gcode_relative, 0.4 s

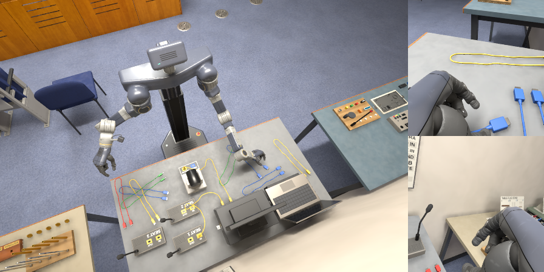R 413 -472 429, 47 -3 -88, 60 -72 34, 16, tips 15 25 124, 15 69 126, 6 44 74, -10 40 66, -21 39 60. L 592 430 66, 53 32 -79, 52 -86 0, 19, tips 15 -23 124, 15 -71 126, 6 -43 74, -10 -40 66, -21 -39 59. Base. Camera 864 -130 1477, -40 16 -90, 38 93 0

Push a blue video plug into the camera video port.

T1 G91 G1 X-0.4 Y0.1 Z0.2 A0.0 B0.0 C0.0 S15.3
T2 G91 G1 X0.8 Y1.1 Z-7.2 A0.2 B0.0 C0.1 S19.1
